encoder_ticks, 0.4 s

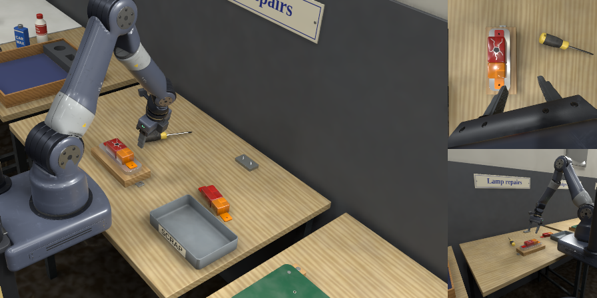R joints -10 38 105 34 37 56, 435 144 129, 1 35 -94, 96 27 11, 65. Torso joints 589. Base. Camera -383 -1091 1136, 56 60 -57, 76 -64 8
1933,2486,3245,2439,2470,2681,65,589,0,0,2048

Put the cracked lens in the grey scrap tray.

1867,2439,3372,2625,2413,2744,70,589,0,0,2048
